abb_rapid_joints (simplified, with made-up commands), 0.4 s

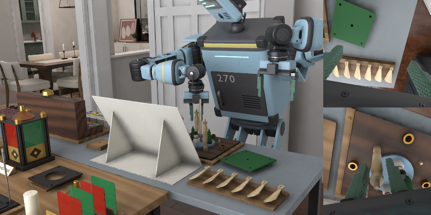R joints 103 28 -90 128 80 -92 69, 336 -76 114, 0 0 -100, -51 86 0, 30. L joints 146 61 -111 109 -73 93 -140, 450 330 281, 0 0 -100, 11 99 0, 110. Torso joints 438. Base. Camera 1658 788 551, -76 -61 -24, -62 78 -4
T_ROB_R: MoveAbsJ [103.0,28.5,-90.0,128.0,79.9,-91.8,69.0], v10, fine, tool0;
T_ROB_R: g_MoveTo 30.1;
T_ROB_L: MoveAbsJ [146.0,61.0,-110.8,109.3,-72.8,93.0,-140.2], v10, fine, tool0;
T_ROB_L: g_MoveTo 110.0;
Set_torso [437.6];
Set_base [0.0,0.0,0.0];

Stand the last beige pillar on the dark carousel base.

T_ROB_R: MoveAbsJ [104.5,28.4,-88.2,128.4,82.6,-93.0,69.4], v50, fine, tool0;
T_ROB_R: g_MoveTo 40.1;
Set_base [-0.1,-0.1,0.0];
